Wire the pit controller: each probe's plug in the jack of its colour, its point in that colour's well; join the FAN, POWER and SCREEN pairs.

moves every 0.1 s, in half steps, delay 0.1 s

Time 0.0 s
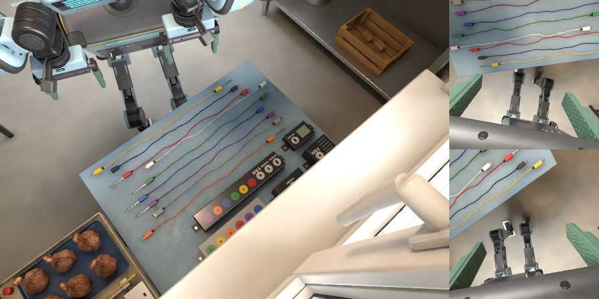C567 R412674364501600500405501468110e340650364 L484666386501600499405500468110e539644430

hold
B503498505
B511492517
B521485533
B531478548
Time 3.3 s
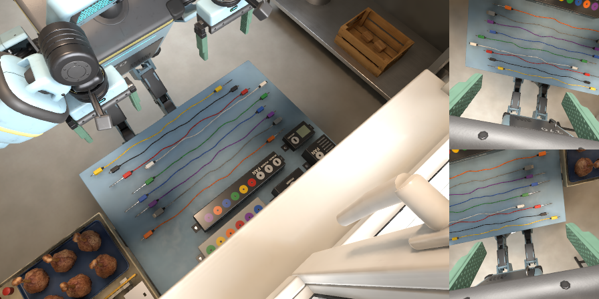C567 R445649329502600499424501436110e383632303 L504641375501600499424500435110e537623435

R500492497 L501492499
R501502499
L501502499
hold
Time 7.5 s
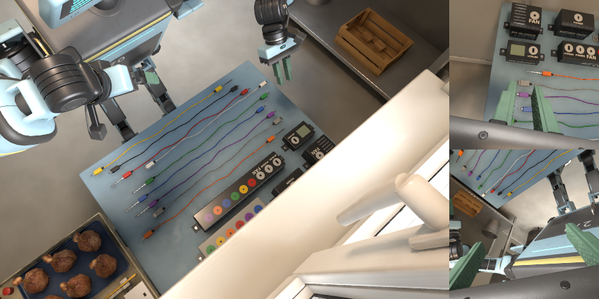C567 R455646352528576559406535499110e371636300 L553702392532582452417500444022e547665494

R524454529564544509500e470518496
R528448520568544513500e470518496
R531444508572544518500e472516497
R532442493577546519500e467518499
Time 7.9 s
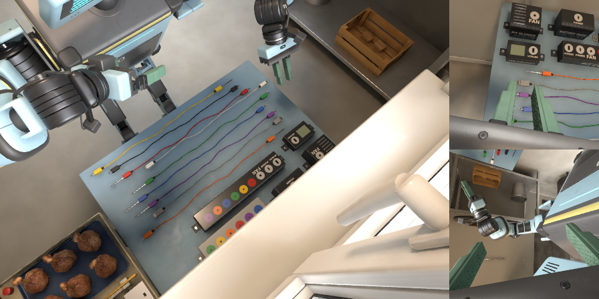C567 R461634358548540578413511548110e365639299 L553701392532582452417500444022e547665494

R534442477579546522500e465520499
R532444461582546525500e466520500
R533450443585544527500e466520500
R532460428588544527500e466518503
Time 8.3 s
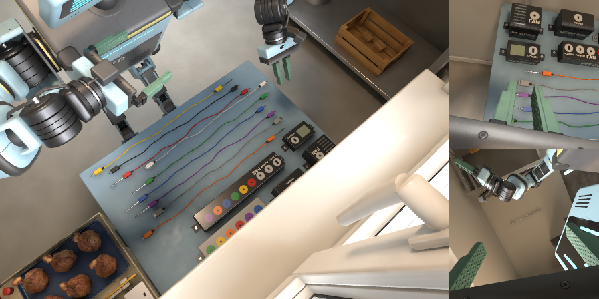C567 R468623352568507573433465565110e358643299 L553702392532582452417500444022e547665494

R529472413591544527500
R524488401592544529500
R519504392592542529500
R512522385592542526500
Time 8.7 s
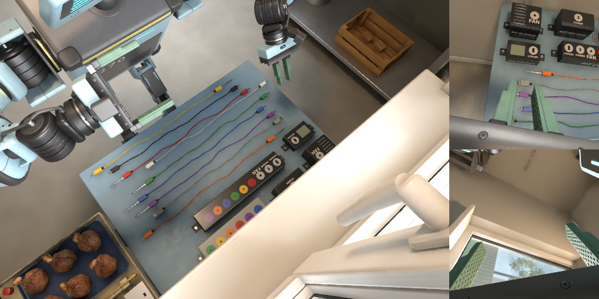C567 R474618331589483543465415539110e350648300 L553701392532582452417500444022e547665494

R503540383592542526500
R493558384591542525500
R483570391589544523500
R474586398588544522500
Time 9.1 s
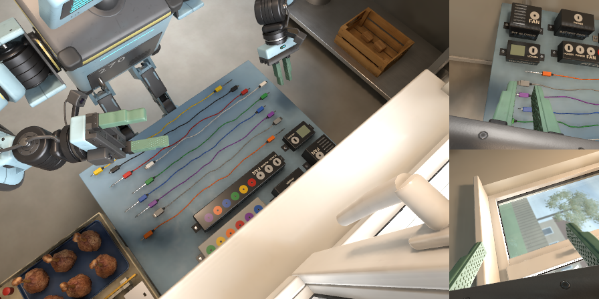C567 R474628306599486501487403478110e343652302 L553701392532582452417500444022e547665494

R464596408582544519500
R455604420578544520500e476514510
R448608435574544519500e475508512
R442608451569542518500e473508513
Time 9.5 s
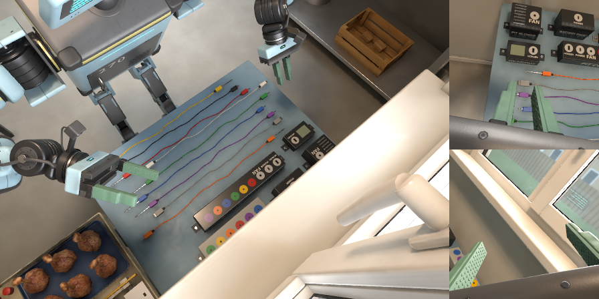C567 R465650287594512467484432429110e337656304 L553701392532582452417500444022e547665494

R437610461565542519500
R433604474560542519500
R433596485555540518500
R433588496548538516500
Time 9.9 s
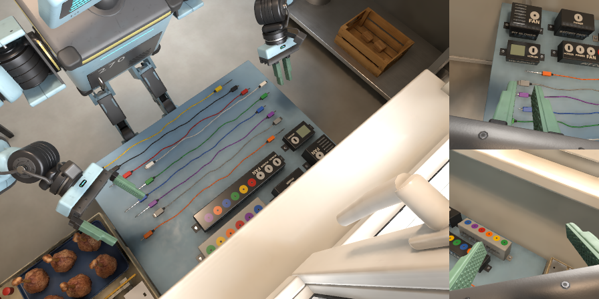C567 R451674280577544453465468412110e332659306 L553702392532582452417500444022e547665494

R435580503543534517500
R439572508540532517500
R444562512534528517500
R449552515528526514500
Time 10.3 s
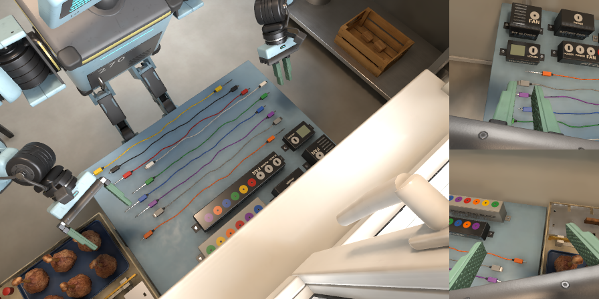C567 R436692281556569455443492418110e328661308 L553702392532582452417500444022e547665494

R455544515524522512500
R465534513518518510500
R472526512514514508500
R479518510510510507500
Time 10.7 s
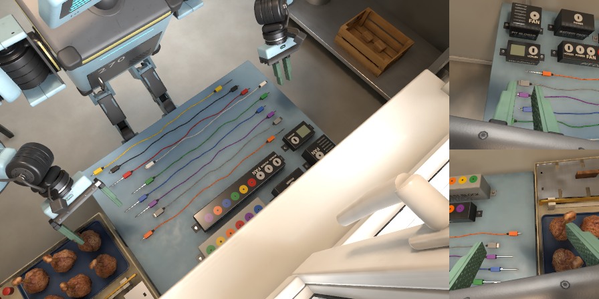C567 R428700283545579458433499426110e327662310 L553701392532582452417500444022e547665494

R486512506507506504500
hold
hold
R500500500
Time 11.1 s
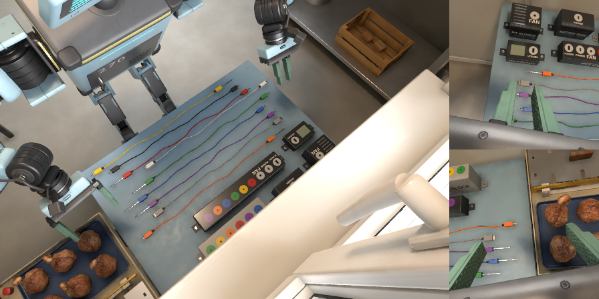C567 R426702285541582460430500428110e326663310 L553702392532582452417500444022e547665494

hold
hold
E497509
E489529
E482549
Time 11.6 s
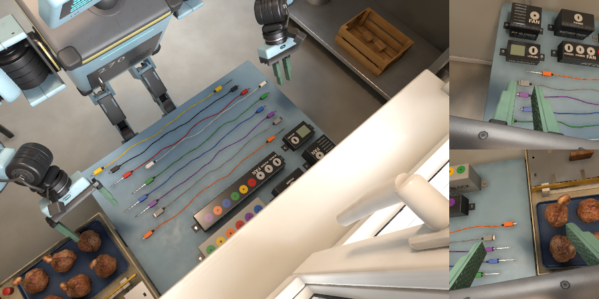C567 R425702285541582460430500428110e326663310 L553702392532582452417500444022e547665494

E480554
E485540
hold
hold
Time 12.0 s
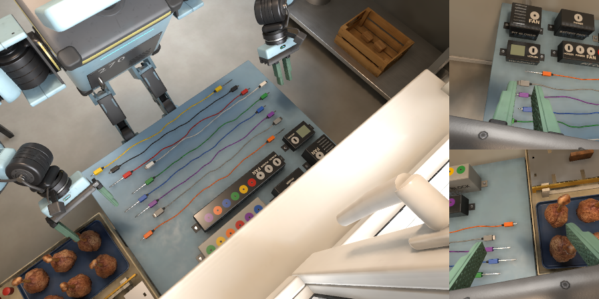C567 R425702285541582460430500428110e326663310 L553702392532582452417500444022e547665494

hold
hold
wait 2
L497506497511508499500
L493514496521518497500
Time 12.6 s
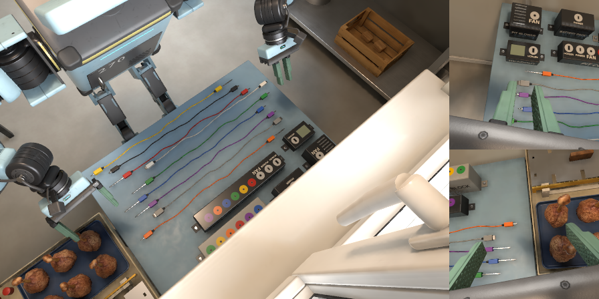C567 R425702285541582460430500428110e326663310 L553702392531583454416502446022e548665493

L488522493532526495500e520488454
L484528492541532495500e524484437
Re503492500 L482530490548538492500e524486424
L481532492550542492500e520488413
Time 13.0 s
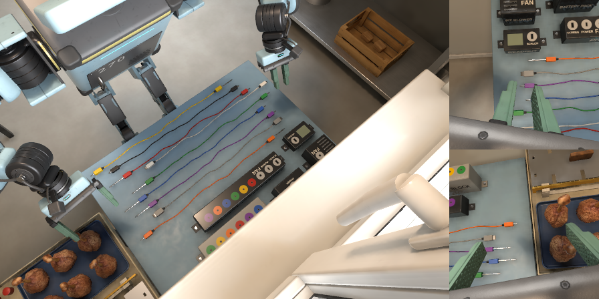C567 R425702285541582460430500428110e326662310 L550707390527592470407516466022e552662480

L482532490553542492500e518484409
L484532492553542492500
L484528492553542492500
L484528492553544492500
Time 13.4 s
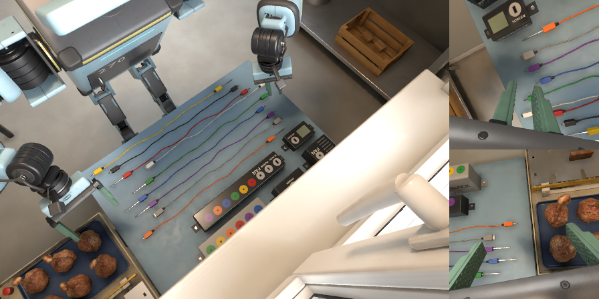C567 R426702285541582460430500428110e326662310 L546714388528596500404528506022e555659460

L485530490555544493500
L486528489552542493500e484486399
L488526490552542493500e476464403
Re500494503 L491524492553542492500e465452401
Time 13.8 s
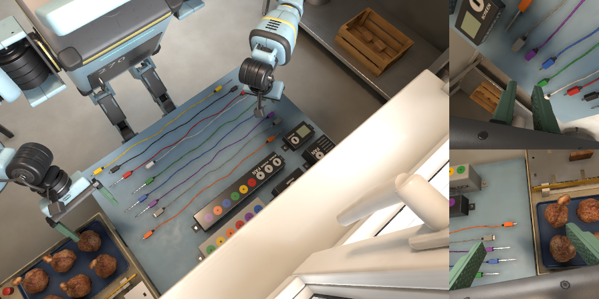C567 R426702285541582460430500428110e326662310 L543720386537589528414521547022e552656438

L494524495550540492500e461464406
L497528497545536493500e468498425
L498538493529526496500e479518447
L498554496514514499500
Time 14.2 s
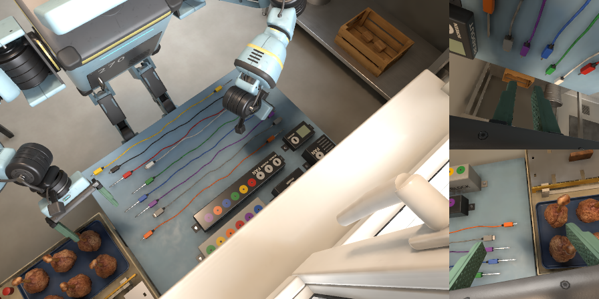C567 R425702285541582460430500428110e326662310 L542728384553572545434502575022e545654421

L500550497506504499500
L502542501
L502522501
hold
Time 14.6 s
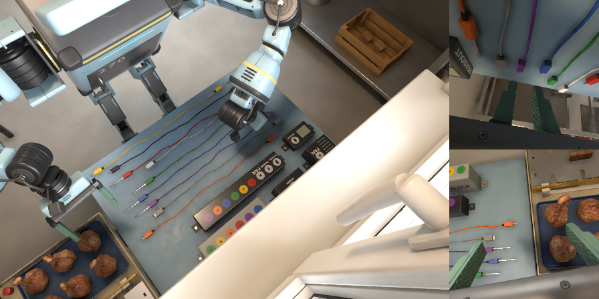C567 R426702285541582460430500428110e326662310 L542736384554570546435499576022e545659418

L500500500
hold
L502502501
L510514503
L519528508500502500500
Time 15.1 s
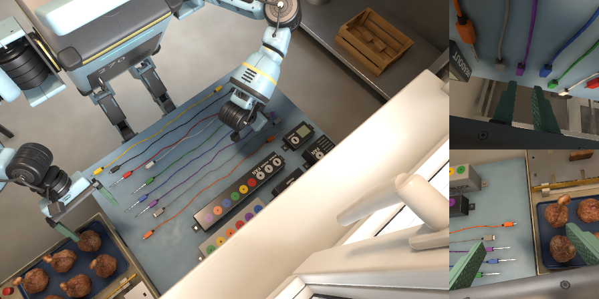C567 R425702285541582460430500428110e326662310 L543738384554571546435500576022e545660418

L525536510
L526536509500502500500
L521530509
L512522507
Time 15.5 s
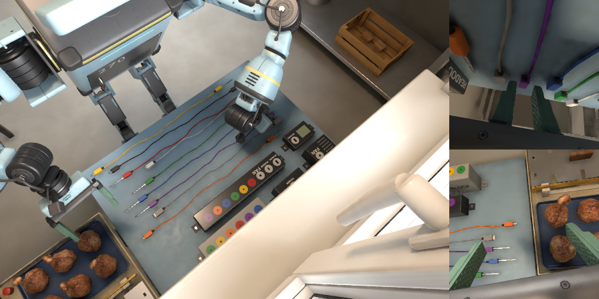C567 R426702285541582460430500428110e326662310 L548745387554571545436500577022e546664420

L506512505
hold
hold
L500500500
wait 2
L500500500500500500478
hold
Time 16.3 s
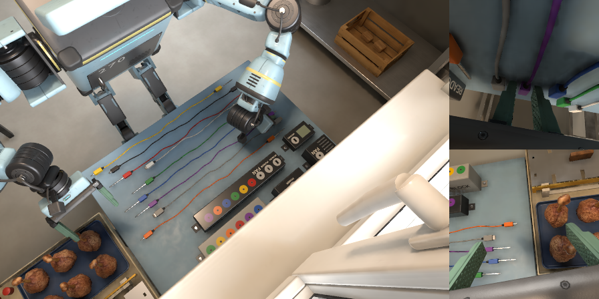C567 R426702285541582460430500428110e326662310 L549747387555571545436500577022e547665421

hold
hold
L500490500496500502500e504488508
L498470499489498507500e509468523
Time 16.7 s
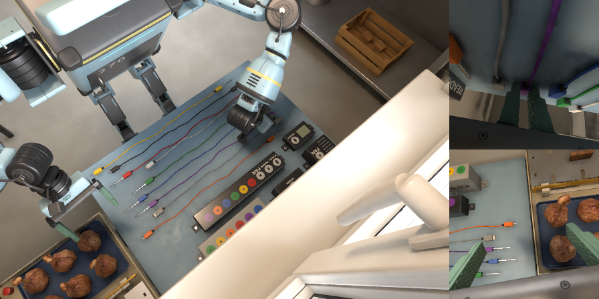C567 R426702285541582460430500428110e326662310 L549747387554571545436500577012e547664421

L495446496483496514500
L492424491475492521500
L480416474468490526500
L466420446462488531500
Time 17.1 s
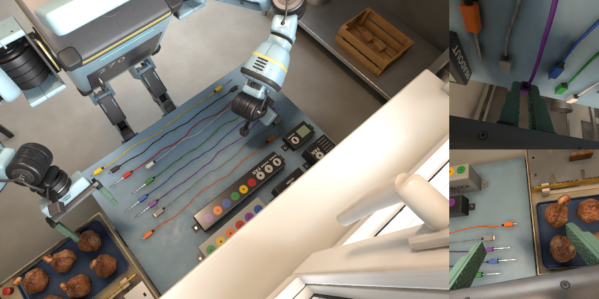C567 R426702285541582460430500428110e326662310 L547733385543583535433504574012e551654433

L452440419458488533500e502478520
L443464402462490531500e496492492
L437482394464490528500e491508467
L435490390464490528500e491516464
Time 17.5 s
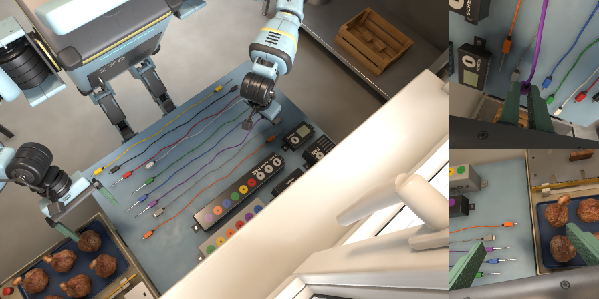C567 R425702285541582460430500428110e326661310 L536722367520597510426508567012e550652432

L435492390464490528500e489516460
L435490390466490526500
L435490390466492526500
L436490388464492528500
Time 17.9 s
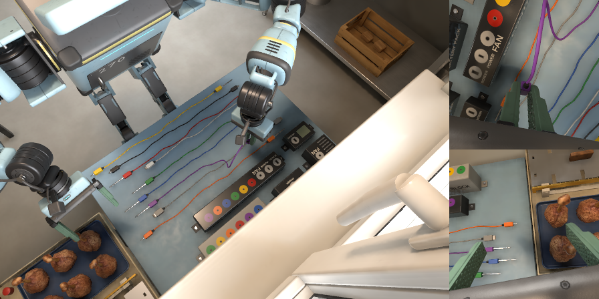C567 R426702285541582460430500428110e326661310 L522719343500599485419509559012e547657423

L438488390464490528500e482526459
L437488391464490528500
L438486390464490525500
L438488390466490526500
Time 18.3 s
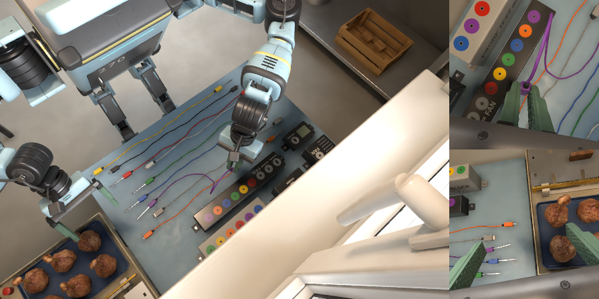C567 R426702285541582460430500428110e326661310 L507716316481588457413505550012e542663414

L441492392466490526500e468538453
L446502399467490525500e466542456
L464524424476494517500e470546465
L487552459488498508500e478544479
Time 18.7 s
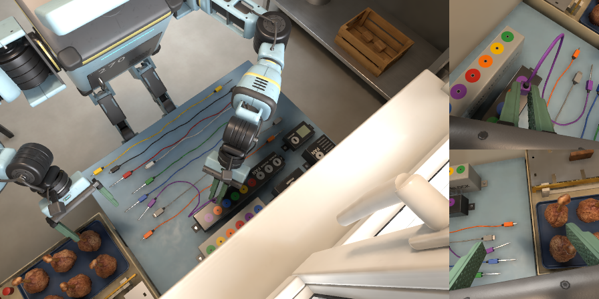C567 R425702285541582460430500428110e326662310 L496716295470572438410500544012e535672404

L501564486
L503554497
L502538501
L500518500
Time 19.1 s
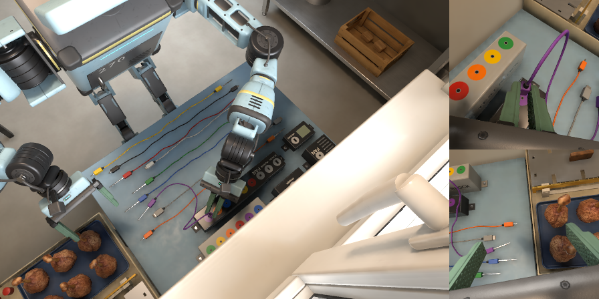C567 R426702285541582460430500428110e326661310 L496726293469570436410500544012e533679403

hold
hold
hold
hold
L495508503
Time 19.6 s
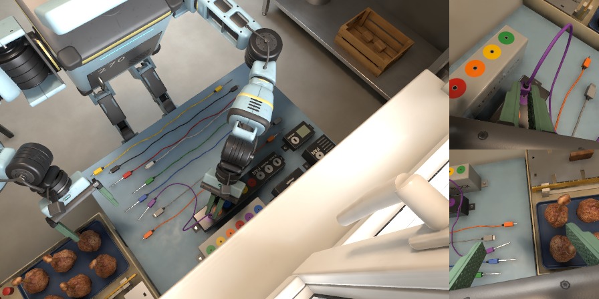C567 R426702285541582460430500428110e326661310 L496728293469571436410500544012e533680403

L489516507
L492518506
L497512503
L500512500
